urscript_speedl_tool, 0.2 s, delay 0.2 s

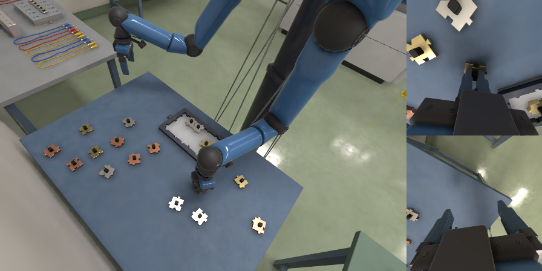R -282 663 847, 1 100 0, 4 0 100, 94. L 89 763 296, 1 100 0, -23 0 97, 13. Base. Camera 791, 10 81 57, 99 -12 0

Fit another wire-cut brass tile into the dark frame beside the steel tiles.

speedl(in_tool([0.000, 0.000, 0.000, 0.00, 0.00, 0.00]), a=5) # right
rq_move(0) # right
speedl(in_tool([0.003, 0.076, -0.148, 0.00, -0.01, -0.52]), a=5) # left
rq_move(255) # left
set_base([0.000, 0.000, 0.00])
